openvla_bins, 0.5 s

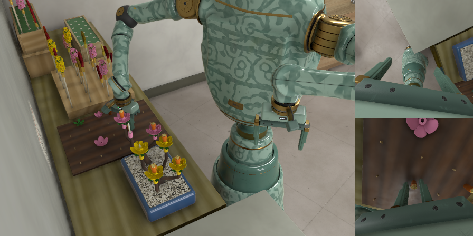R -201 31 1433, 6 77 63, -85 -29 44, 26. L 284 69 982, 6 78 63, -97 -11 22, 110. Base. Camera 949, -6 -77 -63

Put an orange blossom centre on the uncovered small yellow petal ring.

127 119 121 128 128 128 1 128 128 128 128 128 128 255 128 128 128
